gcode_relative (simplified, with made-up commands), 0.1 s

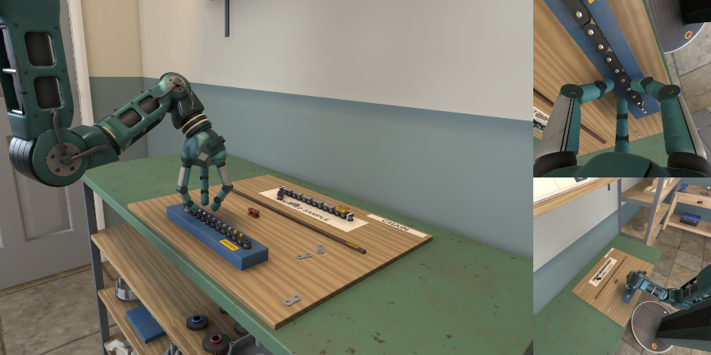R 360 8 77, 1 0 -100, -52 86 0, 30, tips 0 -23 152, 20 12 153, -21 12 153. Base. Camera -4 -648 368, 60 74 -30, 78 -62 3

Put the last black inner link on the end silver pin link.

G91 G1 X15.3 Y3.9 Z2.1 A0.0 B-0.1 C0.4 S33.3
